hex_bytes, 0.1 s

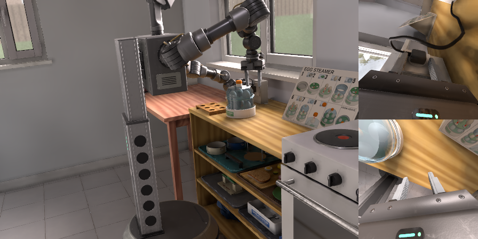R 347 346 1755, 0 100 0, 87 0 -49, 50. L 421 463 2200, 55 0 -84, 0 100 0, 54. Base. Camera 557, -3 27 96, 100 9 0

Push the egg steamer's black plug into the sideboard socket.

8008008008008008008A78087F07888008008008277FC800801
